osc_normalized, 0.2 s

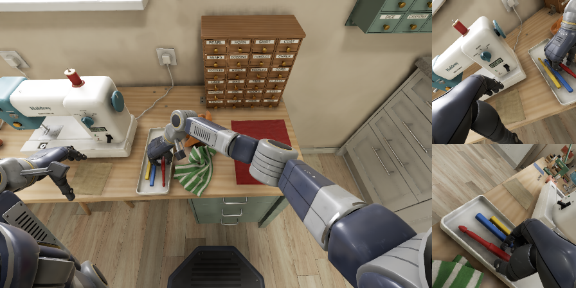R 471 208 246, 0 0 -100, -19 98 0, 10, tips 15 29 124, 15 64 125, 6 44 74, -10 40 66, -21 39 60. L 330 380 430, 0 0 -100, -98 -17 0, 96, tips 15 12 123, 21 -106 124, 4 -106 125, -13 -107 122, -28 -104 102. Base. Head 0 55. Camera 105 2 903, 57 0 -82, 0 -100 0

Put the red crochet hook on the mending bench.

[0.000, 0.000, 0.000, 0.000, 0.000, 0.000, 0.93, 0.000, 0.034, -0.001, 0.001, -0.026, -0.002, 0.000, 0.000, 0.000, 0.000, 0.000, 0.000, 0.000, 0.000, 0.000, 0.000, 0.000, 0.000, 0.000, 0.000, 0.000, -1.00, 0.000, 0.000, 0.000, 0.000, 0.000, 0.000, 0.000, 0.000, 0.000, 0.000, 0.000, 0.000, 0.000, 0.000, 0.000, 0.000, 0.000, 0.000, 0.000, 0.000]
